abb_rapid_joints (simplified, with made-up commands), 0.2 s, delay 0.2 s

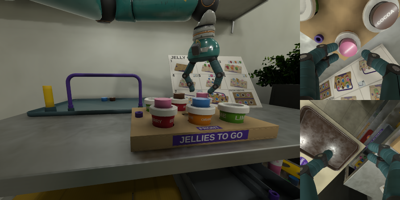R joints 153 80 -96 110 125 -97 -31, 420 -207 240, 0 0 -100, -1 100 0, 67, tips 0 -43 145, 12 42 146, -12 42 147. L joints 128 69 -91 99 -79 81 149, 553 187 103, 14 1 -99, -4 100 0, 44, tips 0 31 145, 12 -31 147, -12 -30 147. Torso joints 390. Base. Head 43 9. Camera 164 63 122, 72 67 -16, 68 -73 0
T_ROB_R: MoveAbsJ [152.9,80.4,-96.1,110.0,124.9,-96.7,-30.5], v10, fine, tool0;
T_ROB_R: g_MoveTo 67.3;
T_ROB_R: Set_thumb [0.0,-42.5,145.4];
T_ROB_R: Set_index [11.5,41.7,146.4];
T_ROB_R: Set_middle [-11.5,42.1,146.6];
T_ROB_L: MoveAbsJ [127.8,68.7,-90.8,99.3,-78.5,80.9,148.9], v10, fine, tool0;
T_ROB_L: g_MoveTo 44.0;
T_ROB_L: Set_thumb [0.0,30.9,145.2];
T_ROB_L: Set_index [11.5,-30.6,146.5];
T_ROB_L: Set_middle [-11.5,-29.8,146.9];
Set_torso [389.8];
Set_base [0.0,0.0,0.0];
Set_head [43.0,9.4];

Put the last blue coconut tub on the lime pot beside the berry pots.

T_ROB_R: MoveAbsJ [153.0,80.5,-96.1,109.9,124.9,-96.8,-30.6], v10, fine, tool0;
T_ROB_R: g_MoveTo 67.8;
T_ROB_R: Set_thumb [0.0,-42.8,145.4];
T_ROB_R: Set_index [11.5,42.1,146.4];
T_ROB_R: Set_middle [-11.5,42.6,146.5];
T_ROB_L: MoveAbsJ [127.6,77.3,-91.2,97.5,-77.9,84.0,136.0], v300, fine, tool0;
T_ROB_L: g_MoveTo 44.3;
T_ROB_L: Set_thumb [0.0,31.2,145.2];
T_ROB_L: Set_index [11.5,-30.5,146.3];
T_ROB_L: Set_middle [-11.5,-29.9,146.9];
